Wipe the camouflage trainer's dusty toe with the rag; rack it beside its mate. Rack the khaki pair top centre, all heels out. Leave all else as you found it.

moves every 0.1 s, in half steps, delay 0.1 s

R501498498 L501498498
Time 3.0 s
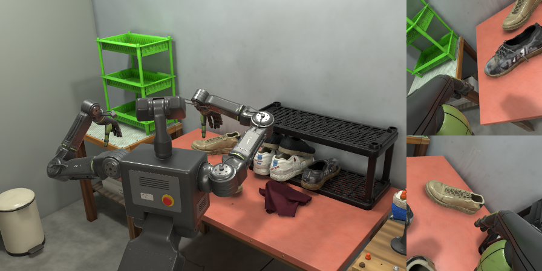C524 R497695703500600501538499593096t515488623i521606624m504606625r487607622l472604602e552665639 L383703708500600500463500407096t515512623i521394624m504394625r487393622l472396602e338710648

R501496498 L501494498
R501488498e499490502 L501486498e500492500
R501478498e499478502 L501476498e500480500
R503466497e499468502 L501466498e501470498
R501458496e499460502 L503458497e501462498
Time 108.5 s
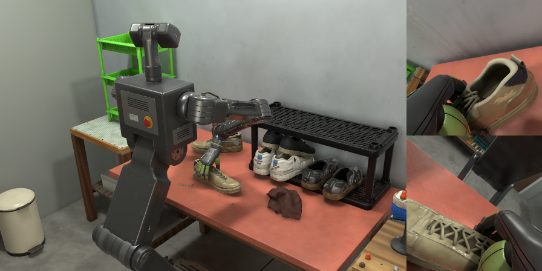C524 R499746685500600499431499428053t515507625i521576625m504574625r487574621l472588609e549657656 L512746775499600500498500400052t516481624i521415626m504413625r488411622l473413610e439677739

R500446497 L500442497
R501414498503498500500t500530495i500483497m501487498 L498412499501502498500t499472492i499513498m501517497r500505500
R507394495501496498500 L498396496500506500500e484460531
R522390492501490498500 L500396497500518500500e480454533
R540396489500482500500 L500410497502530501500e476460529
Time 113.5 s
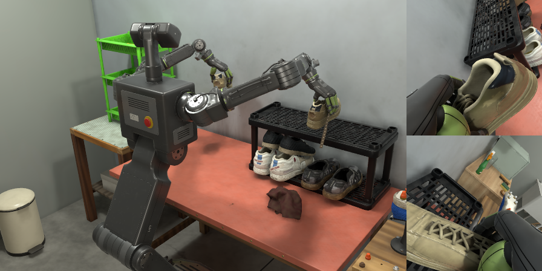C524 R619661663502600504580500440050t515508624i521574626m504572626r488573622l472588609e566605606 L513661774502600507402500521050t515481624i521417625m504415625r487414622l473413610e423638757

hold
hold
hold
hold
hold
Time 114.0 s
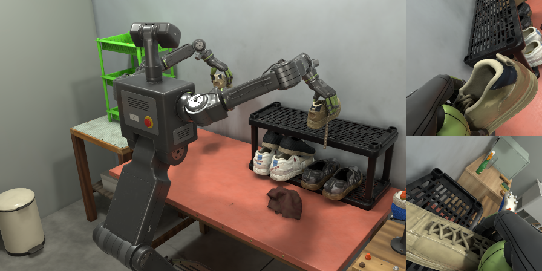C524 R619661663502600504580500440050t515508624i521574626m504572626r488573622l472588609e566605606 L513661774502600507402500521050t515481624i521417625m504415625r488413621l473413610e423638757

hold
hold
hold
hold
hold
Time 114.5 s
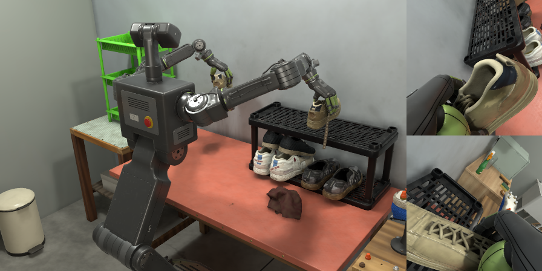C524 R619661663502600504580500440050t515508624i521574626m504572626r488573622l472588609e566605606 L513661774502600507402500521050t515481624i521417625m504415625r488413621l473413610e423638757

hold
hold
hold
hold
hold
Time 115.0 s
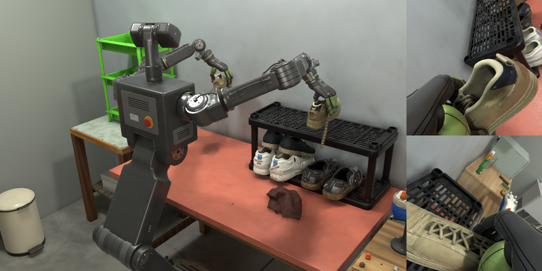C524 R619661663502600504580500440050t515508624i521574626m504572626r488573622l472588609e566605606 L513661774502600507402500521050t515481624i521417625m504415625r488413621l473413610e423638757

Lr499505500
hold
Rt501529495i499486497r500497500
hold
hold
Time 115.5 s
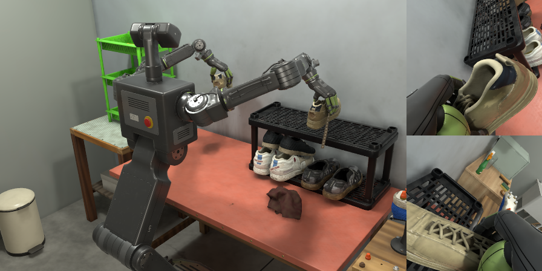C524 R619661663502600504580500440050t515509624i521574626m504573626r488573622l472588609e566605606 L513661774502600507402500521050t515481624i521417625m504415625r487414621l473413610e423638757

hold
R507512514
R521530528e509528546
R531546541e513546563
R534552544498500499500e509550567
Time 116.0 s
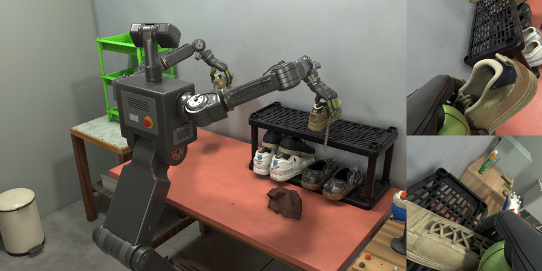C524 R624667668502600503580500439050t515509624i521574626m504573626r487573622l472588609e568610613 L513661774502600507402500521050t515481624i521417625m504415625r487414621l473413610e423638757

R524544533e506538559
R512534517500500500500e501524540
R502524504500500500500
R498522499499500502500
R498510499
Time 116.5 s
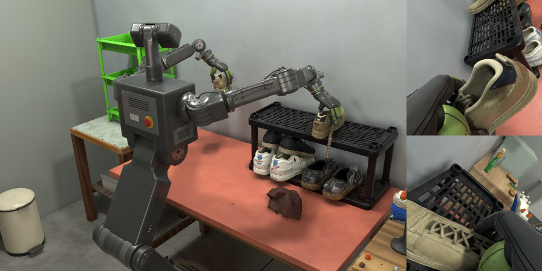C524 R628677673501600502580500439050t515508624i521574625m504572626r487573622l472588609e568617621 L513661774502600507402501521050t515481624i521417625m504415625r487414621l473413610e423638757

R497510497t500523497i500490498m500492497
Rt500508500i500497500m500497500r500499500
Rt500499500i500501500m500501500r500502500
Rt500498500i500504500m500504500r500504500l500503499
R498502496500500500500t500497500i500505500m500506500r500506500l500505498
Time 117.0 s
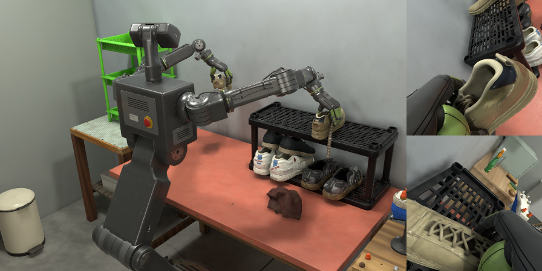C524 R628679674501600501580500439056t515504624i521576626m504574626r487575622l472589609e568617622 L513661774502600507402500521050t515481624i521417625m504415625r487414621l473413610e423638757

Rt500488500i500520500m500520500r500518500l500514494
Rt500477496i500524500m500535498r500524500l500520489
R497496497t500482496m500527498r500520499l500514492
Rt500496499i500509498m500511498r500513499l500505497
Rt500505502i500503499m500499500l499499501
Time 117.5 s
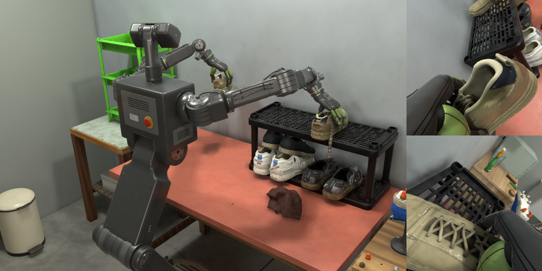C524 R628679673501600501580500439096t515484621i521602625m504607624r487602622l473605602e568617622 L513661774502600507402500521050t515481624i521417625m504415625r487414621l473413610e423638757

Rm500497501l499498502
hold
Rt500502501
Rt500502501 Lt499472492r501505500
hold
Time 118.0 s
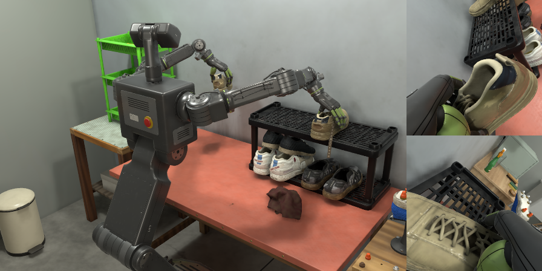C524 R628679673501600501580500439096t515489623i521604625m504604625r487605622l472603603e568617622 L513661774502600507402501521050t515481624i521417625m504415625r487414622l473413610e423638757

hold
hold
hold
Rt500499500
hold
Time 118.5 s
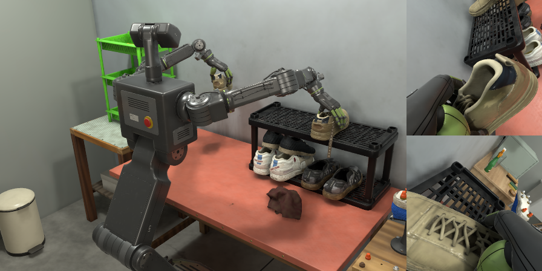C524 R628679673501600501580500439096t515490624i521604625m504604625r487605622l472603603e568617622 L513661774502600507402500521050t515481624i521417625m504415625r488414622l473413610e423638757

hold
Rt500501500
hold
hold
Rt500502501
hold
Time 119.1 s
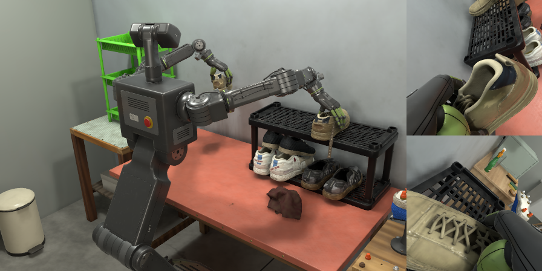C524 R628679673501600501580500439096t515490623i521604625m504604625r487605622l472603603e568617622 L513661774502600507402501521050t515481624i521417625m504415625r488414622l473413610e423638757

hold
hold
R497470497t500499500 L490496484
R497440497 L483496468
R496412499 L474496453
R494396498 L471496447
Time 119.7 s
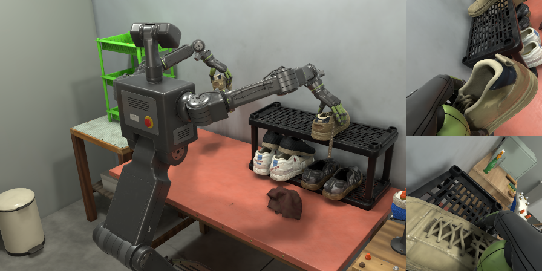C524 R628671673501600501580500439096t515490624i521604625m504604625r487605622l472603603e567613621 L512661770502600507402500521050t515481624i521417625m504415625r488414622l473413610e419639758

R488392495 L474496453
R474404494 L481498463
R442442488 L490496481
R414480481 L495496493
R414498478499500502500
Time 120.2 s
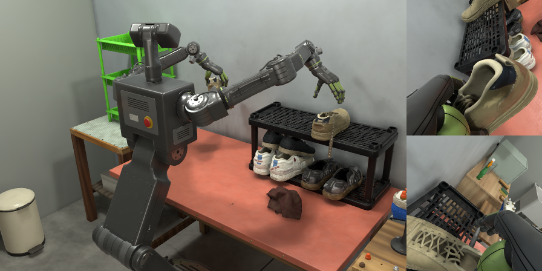C524 R620650672501600501580500440096t515490624i521604625m504604625r487605622l472603603e565604614 L507661761502600507402500521050t515481624i521417625m504415625r488414622l473413610e414640758

R433500484
R461500491
hold
hold
hold
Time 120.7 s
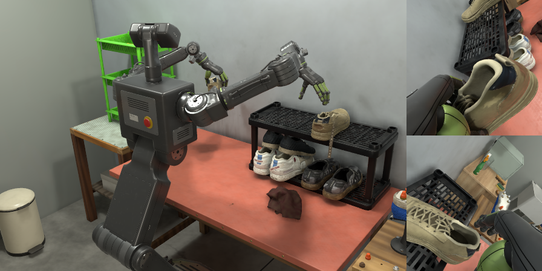C524 R608650669501600501580500440096t515490624i521604625m504604625r487605622l472603603e565603610 L507661761502600507402500521050t515481624i521417625m504415625r488414622l473413610e414640758

hold
hold
hold
R498496496 L498494499
Lt500472493m502515497r499505500
hold
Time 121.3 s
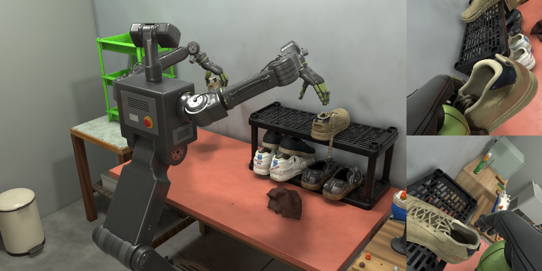C524 R608650669501600501580500440096t515490624i521604625m504604625r487605622l472603603e565603610 L507661761502600507402500521050t515481624i521417625m504415625r488414622l473413610e415640758

hold
B500498497
B499493487
B498486472
B497479457
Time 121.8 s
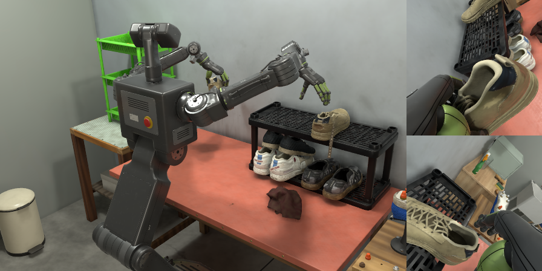C524 R609649664501600500578500438096t515490624i521604625m504604625r487605622l472603603e566603603 L511661759502600506403501524050t515481625i521417625m505415625r487414622l473413610e421640757

L506492487 B496472445
B495467436
B495464429
B494463426
B494463426
